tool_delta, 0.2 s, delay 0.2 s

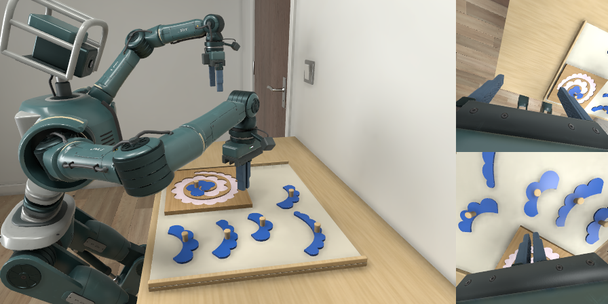R 30 370 727, 0 100 0, -61 0 -79, 6. L -48 186 1162, 0 100 0, 25 0 -97, 110. Base. Camera 460, -1 36 93, 100 3 0

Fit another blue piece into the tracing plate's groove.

R557522510500500489526 L500500500 B500500500
